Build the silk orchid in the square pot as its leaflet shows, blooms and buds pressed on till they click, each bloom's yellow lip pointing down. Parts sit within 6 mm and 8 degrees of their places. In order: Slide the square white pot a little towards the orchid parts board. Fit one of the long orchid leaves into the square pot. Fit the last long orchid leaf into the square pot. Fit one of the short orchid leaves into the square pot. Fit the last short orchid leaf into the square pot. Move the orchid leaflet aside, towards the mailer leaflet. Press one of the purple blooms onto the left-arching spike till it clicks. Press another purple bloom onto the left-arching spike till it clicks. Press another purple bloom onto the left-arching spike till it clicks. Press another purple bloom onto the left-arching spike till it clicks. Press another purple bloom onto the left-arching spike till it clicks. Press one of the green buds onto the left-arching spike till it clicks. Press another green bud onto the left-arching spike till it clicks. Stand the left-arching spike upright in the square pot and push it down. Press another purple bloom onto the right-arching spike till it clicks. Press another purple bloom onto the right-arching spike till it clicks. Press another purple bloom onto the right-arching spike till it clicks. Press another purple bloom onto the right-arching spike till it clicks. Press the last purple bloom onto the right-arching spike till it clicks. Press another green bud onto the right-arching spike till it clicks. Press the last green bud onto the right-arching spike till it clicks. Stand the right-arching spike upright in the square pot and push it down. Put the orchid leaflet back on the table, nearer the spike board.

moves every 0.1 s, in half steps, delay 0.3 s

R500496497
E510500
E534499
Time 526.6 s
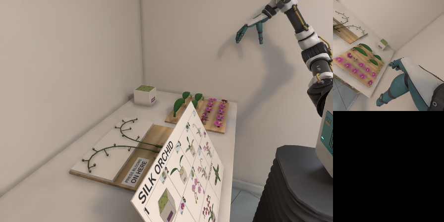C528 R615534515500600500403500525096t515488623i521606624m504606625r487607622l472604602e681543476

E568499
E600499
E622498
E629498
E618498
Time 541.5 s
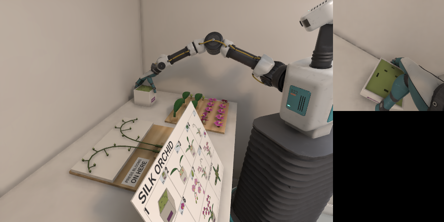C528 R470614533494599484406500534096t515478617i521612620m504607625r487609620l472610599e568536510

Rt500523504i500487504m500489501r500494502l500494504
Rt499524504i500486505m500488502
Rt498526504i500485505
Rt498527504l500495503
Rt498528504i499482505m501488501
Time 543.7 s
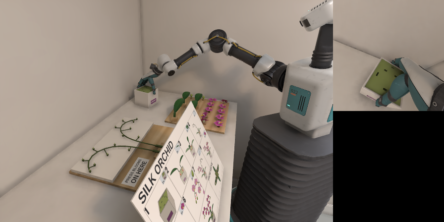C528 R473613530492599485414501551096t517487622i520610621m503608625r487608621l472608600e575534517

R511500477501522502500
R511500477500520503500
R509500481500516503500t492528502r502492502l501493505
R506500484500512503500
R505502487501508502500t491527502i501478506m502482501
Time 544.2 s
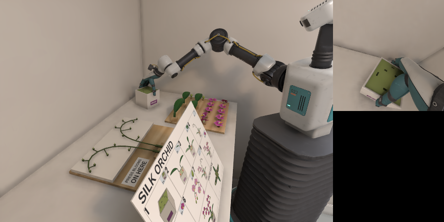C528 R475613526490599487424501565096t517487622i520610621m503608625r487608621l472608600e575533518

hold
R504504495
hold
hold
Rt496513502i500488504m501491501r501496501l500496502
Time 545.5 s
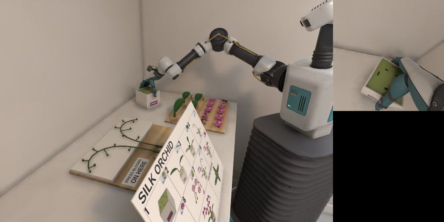C528 R475614524488599487428501569096t516476618i521622613m504618618r488619614l472617593e575532517

R503494498t498504502i500493507m500499501
Ri500495505
hold
hold
hold
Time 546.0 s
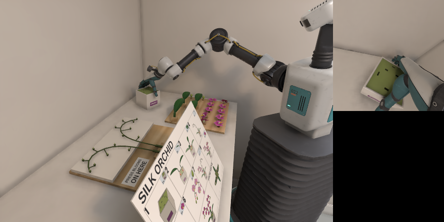C528 R475614524488598487428500569096t515470612i521623613m504623615r488623610l471619591e575532517

R504490499
R506480501
R507468503
R508458504
R508454504
R510456503
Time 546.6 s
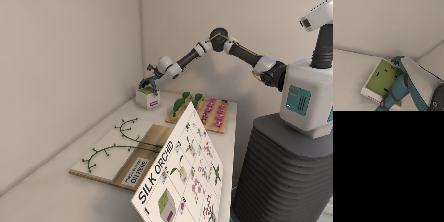C528 R475611525488598487428500569096t515471613i521622614m504623615r488623611l471619591e576531518

R510464503
R507472503
R504482502
hold
R503494498
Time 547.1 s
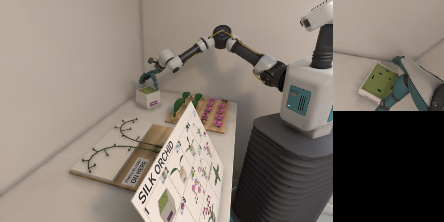C528 R477602526488598487428500569096t515471613i521622614m504623615r488623611l471619591e580529520

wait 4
R503496500
R501496502
hold
hold
R503496498
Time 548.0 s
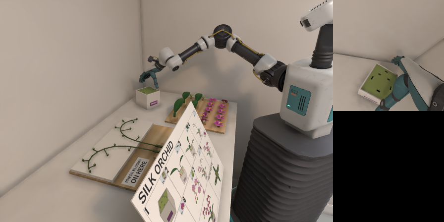C528 R476602526488598487428500569096t515471613i521622614m504623615r488623611l471619591e579528519

hold
Rt500501501i499499501m500498500
Rt500504504i498495504m500481503r499491504l500499501
Rt502508506i496490507m500445495r499456505l501480512
Rt501512508i496486508m501432475r501425481l504444511
Rt501512506i496488506m502446461r503432456l507426483
Rt501509504r502464453l506445457
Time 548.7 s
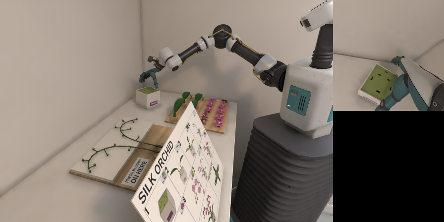C528 R476602526488598487428500569096t515474615i520620616m504610617r487617613l472617592e579528519

Rt499505502r501491474l503478463
Rm501498493r501499495
Rm501499495r500500498l501500497
R504484499t500512502i500488502r500500497l501500496
R506460498
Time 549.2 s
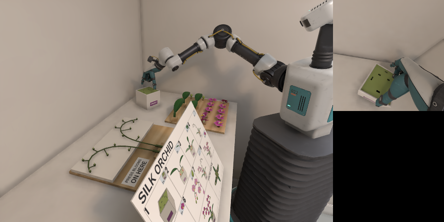C528 R476602526488598487428500569073t516487623i515606623m506544578r490540569l478539564e579528519

R512430499499500506500t500512501i500485501r500500499l500500497
R520408500497500510500t500510500i500488500
R528410505495500513500t500509500i500489500
R529424506494500516500t500510500i500489500
R528452505494500516500t500509500i500488500
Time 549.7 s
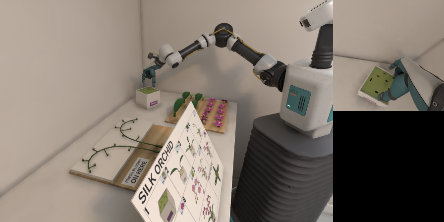C528 R477593526486598487428499569051t516501625i515590626m507544575r490540566l479539560e584525522

R522472504497500512500t500509500i500488500
R516486501497500507500t500509500i500489500
Rt500509500i500494500
Rt500510500i500496500
R503496498t500503499i500495499r500500499
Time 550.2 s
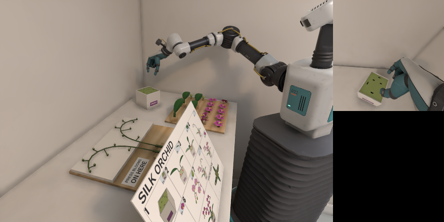C528 R482580528474595483429493570027t515515625i515572626m507544574r490540566l479539560e595532533

Rt500506498i501491498m500500497r500501498l500501498
Rt500502500i500501500m499500500r500501500l500501500
R504488499498500501500r500500501l500500501e500496500
R504476499i499505501e502480499
R504460499500500503500e502460496
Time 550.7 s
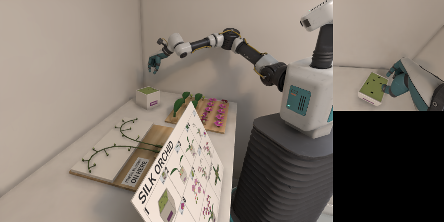C528 R482579527474595483428493570011t516526624i516562624m506544573r490540565l478540559e595532534

R506448498e501442492
R506440498e502432489
R504438499e500428486
R502444499e498432487
R503450498e497440490
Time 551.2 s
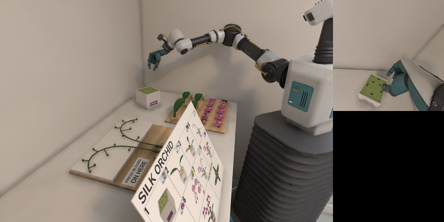C528 R483571527473595482429493570014t515526625i515566625m506544574r490540566l478539560e596522533

R503454498e497444490
R503452500e499444491
R503450498e497442490
R503450498e497444490
R503454498e496448491
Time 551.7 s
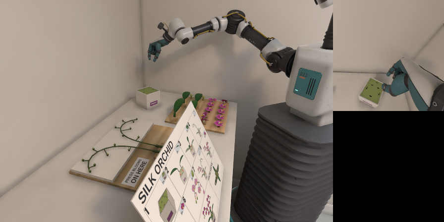C528 R483559528473595482429493570014t515526625i515566625m506544574r490540566l478539560e596506529

R502454499e497450492
R503456498e497450492
R503448498e496446491
R503448498e496446491
R503450498e496448491
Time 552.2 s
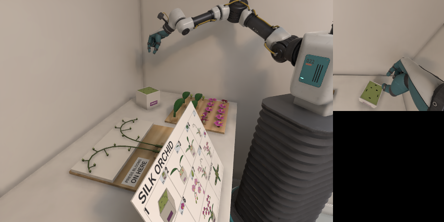C528 R483548528473595482429493570014t515526625i515566625m506544574r490540566l478539560e596492527

R503452498e494450492
R502456499e495452494
R502464499502500499500e494456495
R503478498e493470497
hold
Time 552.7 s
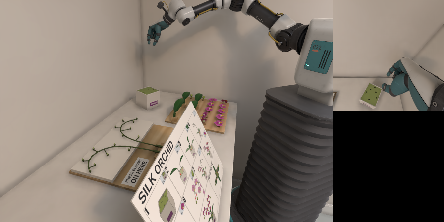C528 R482535527473595482429493570014t515526625i515566625m506544574r490540566l478539560e595479525

hold
R502496499
hold
hold
hold
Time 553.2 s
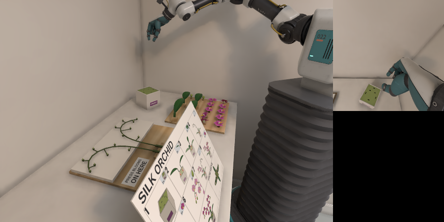C528 R483534527474595483429493570014t515526625i515566625m506544574r490540566l478539560e594475525

B500500505
B500500518
B499500536
B499499551
B499499561
